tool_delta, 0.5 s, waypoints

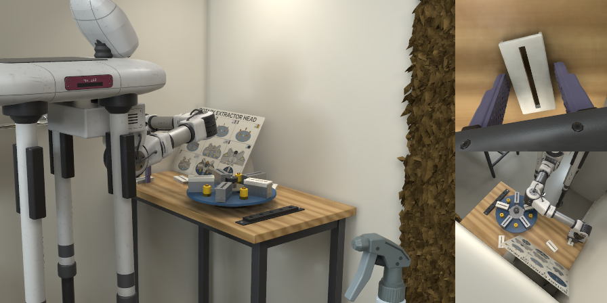R -330 582 2335, 0 100 0, -78 0 63, 52. Base. Camera 595, 0 20 98, 100 -1 0

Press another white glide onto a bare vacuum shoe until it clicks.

R500500500500500500478 B500500500
